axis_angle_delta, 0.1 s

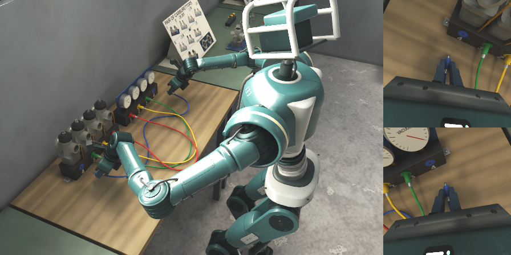R 579 -298 52, 52 -10 -85, -19 -98 0, 12. L 579 291 53, 50 10 -86, 18 -98 -1, 12. Base. Camera -90 992 1023, 31 -71 -64, -91 -40 1

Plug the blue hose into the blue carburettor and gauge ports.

right position: 0.9 1.0 -0.5; rotation: 0.03 0.01 1.00 7.2; gripper: 0.0
left position: 0.9 -0.6 -0.4; rotation: -0.07 -0.04 -1.00 6.9; gripper: 0.0
